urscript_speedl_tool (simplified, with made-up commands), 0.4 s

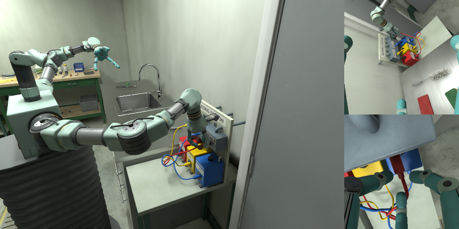R 128 493 745, 26 96 11, -44 21 -87, 31, tips 0 -23 147, 18 11 147, -24 13 147. L -402 188 1199, 57 38 -73, -81 43 -40, 142, tips 0 82 147, 71 -41 147, -71 -41 147. Base. Camera 1580, -1 42 91, 100 2 0

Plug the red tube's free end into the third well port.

right: speedl(in_tool([-0.035, 0.041, -0.144, 0.00, 0.00, 0.00]), a=5)
right: rq_move(208)
right: set_thumb([0.000, 0.000, 0.000])
right: set_index([0.000, 0.000, 0.000])
right: set_middle([0.014, -0.011, -0.003])
left: speedl(in_tool([0.001, 0.001, 0.000, 0.00, 0.00, 0.00]), a=5)
left: rq_move(0)
left: set_thumb([0.000, 0.000, 0.000])
left: set_index([0.000, 0.000, 0.000])
left: set_middle([0.000, 0.000, 0.000])
set_base([0.000, 0.000, 0.000])
